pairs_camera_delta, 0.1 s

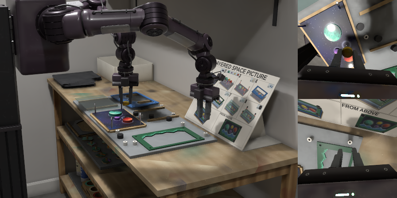R 215 66 1587, 0 96 29, 67 21 -71, 26. L -100 9 1768, 0 96 29, 100 2 -4, 29. Base. Camera 609, 0 -96 -28

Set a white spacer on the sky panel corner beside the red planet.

R: position x=+11 y=+2 z=-5 rotation rx=-0.1 ry=-0.4 rz=-0.4 | L: position x=-1 y=+0 z=-1 rotation rx=-0.1 ry=+0.1 rz=+0.1 grip=-29
